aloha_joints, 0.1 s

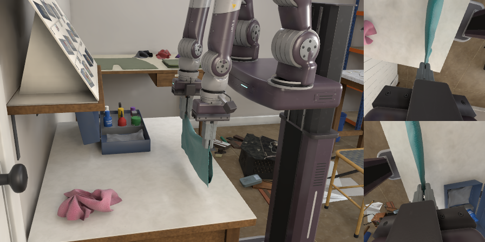R joints -35 21 33 111 -1 12 -55, 326 -2 178, 5 3 -100, 100 1 5, 9. L joints 10 13 39 121 -1 5 -98, 320 238 177, 5 1 -100, -100 -3 -5, 2. Torso joints 794. Base. Camera 612 1099 574, -23 -91 -35, -97 23 3
[0.183, 0.223, 0.675, 2.105, -0.015, 0.090, -1.712, 0.03, -0.613, 0.360, 0.571, 1.939, -0.011, 0.211, -0.958, 0.09, 0.794, 0.000, 0.000, 0.000]

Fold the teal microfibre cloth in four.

[0.183, 0.238, 0.687, 2.097, -0.017, 0.070, -1.710, 0.02, -0.616, 0.372, 0.581, 1.935, -0.014, 0.192, -0.950, 0.06, 0.794, 0.000, 0.000, 0.000]
